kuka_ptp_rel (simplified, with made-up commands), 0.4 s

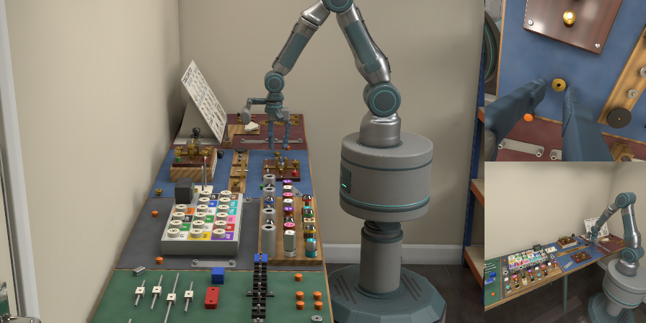R joints 7 20 130 0 30 92, 428 -47 804, 1 0 -100, 99 -15 1, 32. Torso joints 63. Base. Camera 842 2542 1626, -11 -94 -32, -99 12 -1

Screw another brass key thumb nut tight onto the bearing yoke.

PTP_REL {A1 0.09, A2 3.22, A3 0.53, A4 0.08, A5 -3.60, A6 -0.19}
GRIP(28.7)
